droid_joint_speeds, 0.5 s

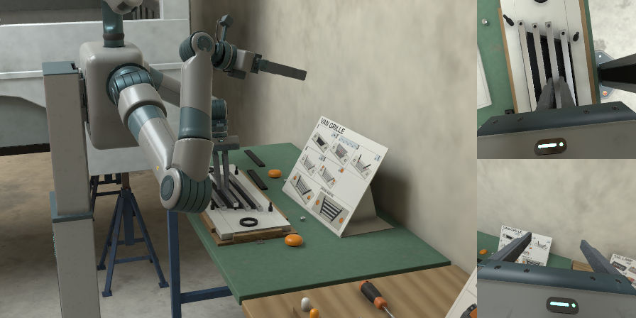R joints 11 65 57 142 -95 91 25, 435 -464 514, 95 15 -29, 17 -98 5, 128. L joints 60 22 -83 130 -119 86 12, 383 -39 52, 0 -31 -95, -100 1 0, 15. Torso joints 816. Base. Camera -173 -1973 816, 29 90 -32, 95 -30 -1

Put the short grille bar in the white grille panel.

[0.00, 0.00, 0.00, 0.00, 0.00, 0.00, 0.00, 0.00, -0.02, 0.01, -0.01, -0.01, -0.02, -0.01, 0.00, 0.95, 0.000, 0.000, 0.000, 0.000]
